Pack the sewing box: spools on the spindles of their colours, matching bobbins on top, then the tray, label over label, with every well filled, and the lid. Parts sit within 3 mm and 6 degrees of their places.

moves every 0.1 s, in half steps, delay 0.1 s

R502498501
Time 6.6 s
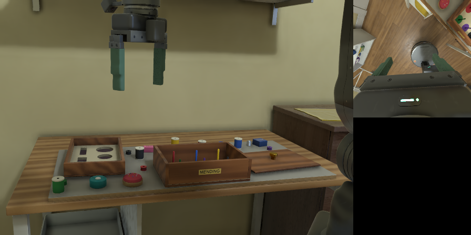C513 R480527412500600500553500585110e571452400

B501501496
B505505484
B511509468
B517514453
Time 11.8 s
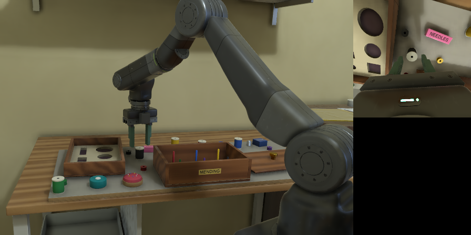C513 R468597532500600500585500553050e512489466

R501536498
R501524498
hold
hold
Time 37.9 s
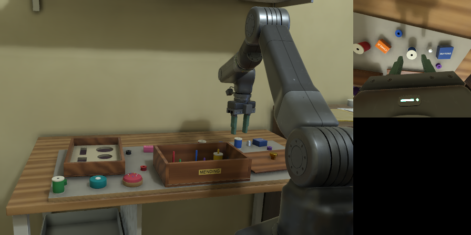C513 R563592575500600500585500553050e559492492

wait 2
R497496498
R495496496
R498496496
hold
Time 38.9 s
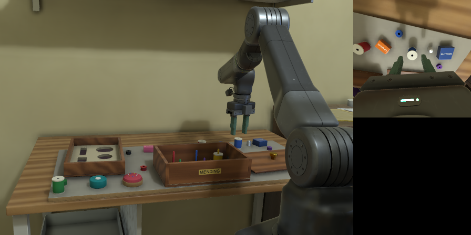C513 R563594575500600500585500553050e559492492

R500544497
R500536497
R500522497
R500510497
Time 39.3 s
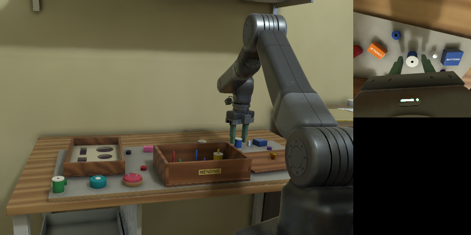C513 R563603575500600500585500553050e559496495

hold
hold
R500498497500500500476
hold
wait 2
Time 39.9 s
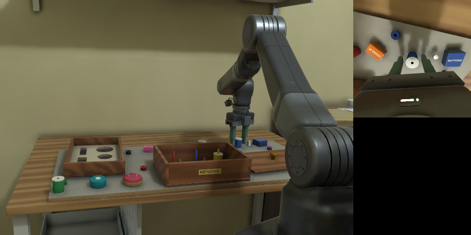C513 R563604574500600500585500553050e559496495

hold
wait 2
R500498497501500498495
hold
hold
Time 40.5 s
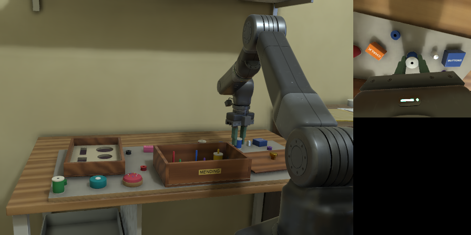C513 R563604574500600500585500553030e558496495

hold
R496490495500500500490
R491478488
R482462474
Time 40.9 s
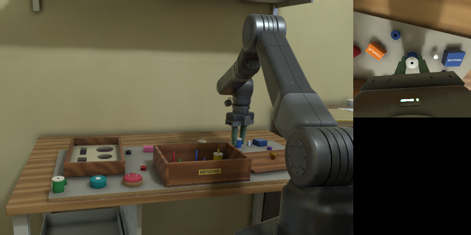C513 R563603574500600500585500553030e558496495

R471450458
R458442443
R447442427
R440450417
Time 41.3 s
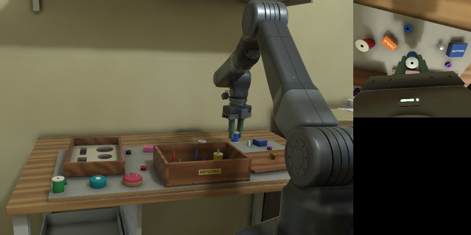C513 R557594567500600500585499553030e556486487

R436458412
R435470410
R433478409
R432486408
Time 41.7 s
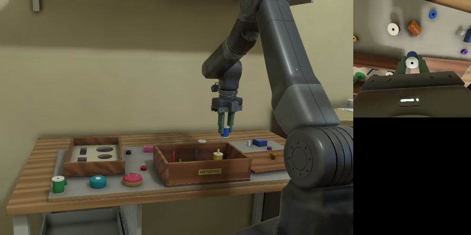C513 R544585549501600501585499553030e551474473

R431492405
R433496406
R434498408
R442500418
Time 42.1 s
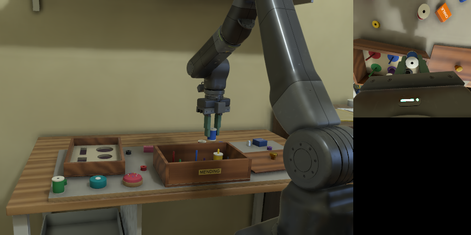C513 R529584529501600501585499553030e546466459

R449502431
R465502451
R479502469
R491500486
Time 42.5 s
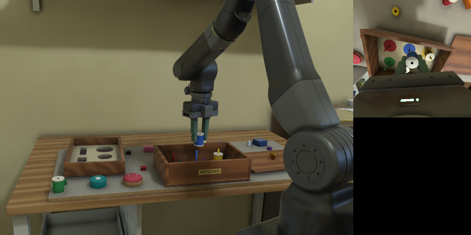C513 R518584515501600500585499553030e542463451

hold
hold
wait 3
R504498498
hold
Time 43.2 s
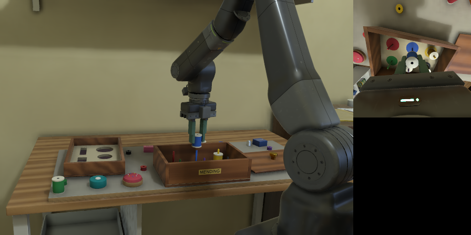C513 R517584513500600500585500553030e542463450

hold
R501500498
hold
hold
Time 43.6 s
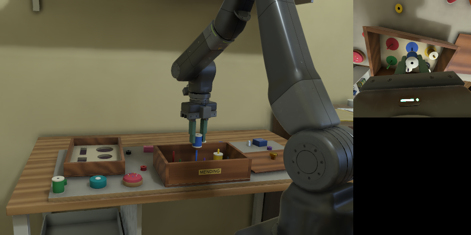C513 R517585513500600500585500553030e542463450

R501506498
R501512498
R501518498
R501520498
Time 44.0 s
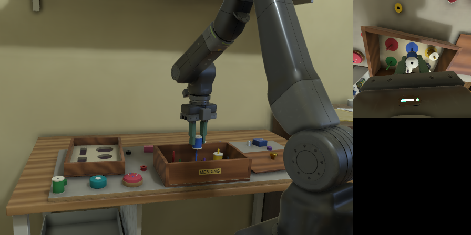C513 R517586514500600500585500553030e541463451

R501528498
R501534498
R501542498
R501546498
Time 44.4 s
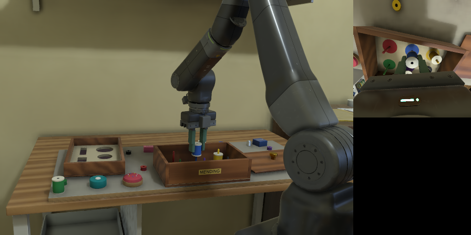C513 R517593514500600500585500553030e539466454

R501542498
R501532498
R501518498
R501508498
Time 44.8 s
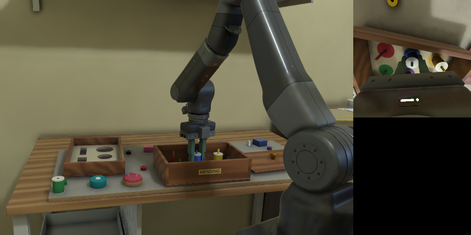C513 R517601514500600500585500553030e536470459

hold
R501500498
hold
hold
R501500498500500500513
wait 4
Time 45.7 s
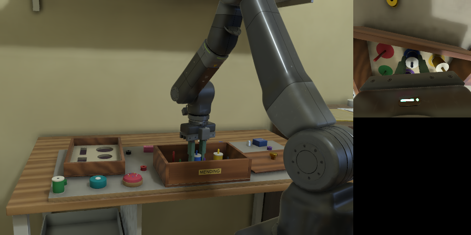C513 R517602514500600500585500553030e535470459

hold
hold
hold
R501488498
R500472500
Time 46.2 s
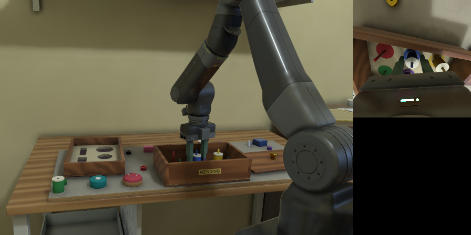C513 R517602514500600500585500553043e535470459

R502452501
R502436507500502500508
R504428521500508500500
R507430540500514500500
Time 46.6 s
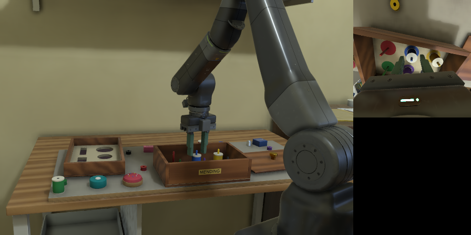C513 R517593514500600500585500553043e539466455

R511450561500520500500
R515474579500526500500
R517500593500530500500
R518518602500532500500
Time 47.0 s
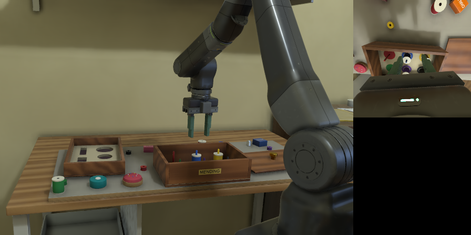C513 R519582527500600500592500540051e542466457

R518530602502532501500
R518532599502532501500
R516528588500528500500
R513524572501524498500
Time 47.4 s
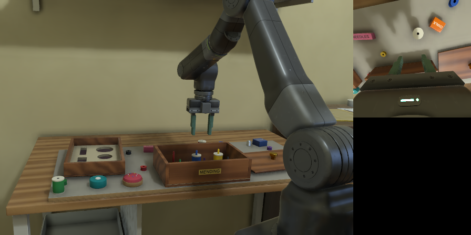C513 R523588548500600500598500518051e541478473

R508518549503516500500
R505510529502510501500
R503502512
hold
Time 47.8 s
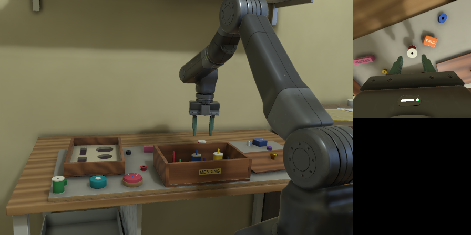C513 R525592560500600500600500505051e541486482

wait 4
R498498499
hold
hold
R500498497
hold
R500508497
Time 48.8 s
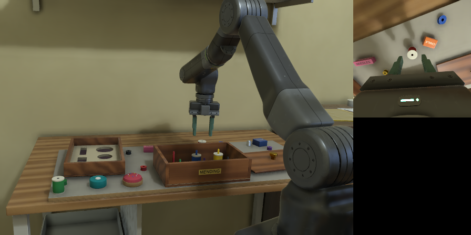C513 R525592561500600500600500504051e541486482

R500524497
R501538498
R501544498
R502540497
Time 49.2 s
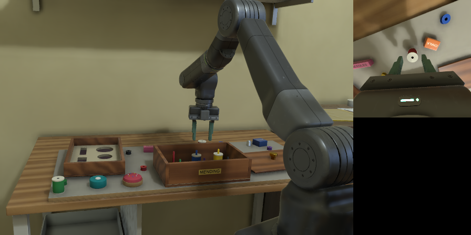C513 R525598561500600500600500504051e540488484

R500530497
R500516497
R500506497
hold
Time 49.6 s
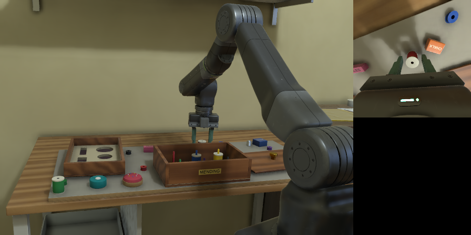C513 R525604561500600500600500504051e539491486

R501498498501502498475
hold
R498500499500500500500
hold
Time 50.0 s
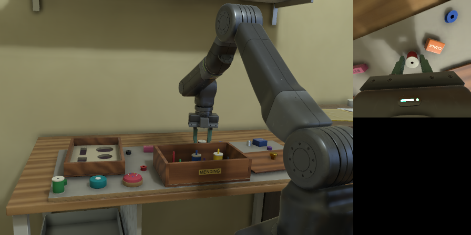C513 R525604561500600500600500503032e539491486

hold
R501500498
R501500498500500500494
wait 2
R499492494500500500490
R494480488
R488464473
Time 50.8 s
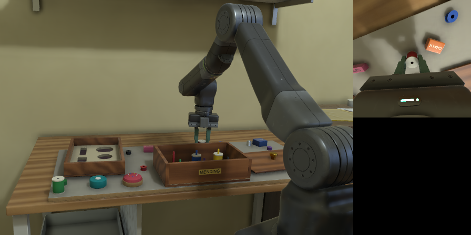C513 R525603560500600500600500504031e539491486

R481452458
R474442442
R466440429
R459444419
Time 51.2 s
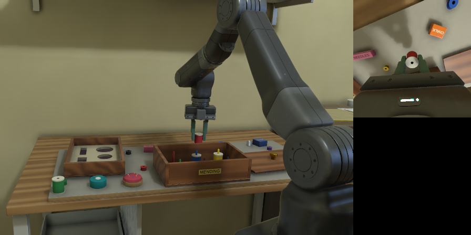C513 R520593551500600500600500504031e538483478

R455454413
R454468408
R454480405
R453490404
